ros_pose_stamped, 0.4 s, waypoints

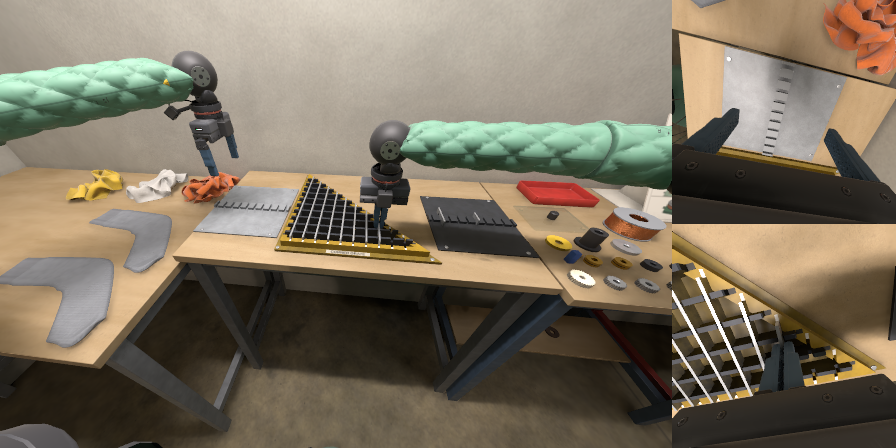R 619 -52 44, 0 0 -100, 0 -100 0, 3. L 716 393 148, 0 0 -100, 100 0 0, 110. Base. Head 6 39. Camera 147 12 414, 77 8 -63, 11 -99 0
right_pose: {position: {x: 0.6194, y: -0.0517, z: 0.0436}, orientation: {x: 1.000, y: -0.001, z: 0.000, w: 0.002}}
right_gripper: {position: 0.0029}
left_pose: {position: {x: 0.7160, y: 0.3926, z: 0.1475}, orientation: {x: 0.706, y: 0.708, z: -0.001, w: 0.001}}
left_gripper: {position: 0.1100}
base: {forward: 0.0000, left: 0.0000, turn_left: 0.000}
head: {pan: 0.108, tilt: 0.673}

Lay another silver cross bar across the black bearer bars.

right_pose: {position: {x: 0.6188, y: -0.0521, z: 0.0372}, orientation: {x: 1.000, y: -0.001, z: 0.001, w: 0.002}}
right_gripper: {position: 0.0000}
left_pose: {position: {x: 0.7159, y: 0.3927, z: 0.1475}, orientation: {x: 0.706, y: 0.708, z: -0.001, w: 0.001}}
